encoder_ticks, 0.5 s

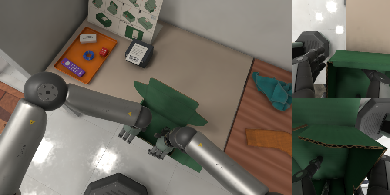R joints 99 25 -120 100 -50 10 -16, 494 -54 21, -6 24 -97, -100 -5 5, 90, tips 0 -57 143, 23 51 147, 0 51 147, -23 51 147. L joints 105 8 -127 95 -64 14 -13, 498 90 29, -5 16 -99, 99 -10 -6, 88, tips 0 56 144, 23 -50 147, 0 -50 147, -23 -50 147. Torso joints 681. Base. Camera 346 -40 942, 33 14 -93, 44 -90 2
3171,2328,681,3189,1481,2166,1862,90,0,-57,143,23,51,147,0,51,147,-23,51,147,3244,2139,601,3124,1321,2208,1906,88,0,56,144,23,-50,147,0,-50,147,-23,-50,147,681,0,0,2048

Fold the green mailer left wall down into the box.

3161,2311,679,3144,1455,2233,1861,73,0,-40,147,23,52,147,0,51,147,-23,50,147,3236,2168,620,3130,1320,2202,1901,90,0,57,145,23,-50,147,0,-51,147,-23,-50,147,679,0,0,2049
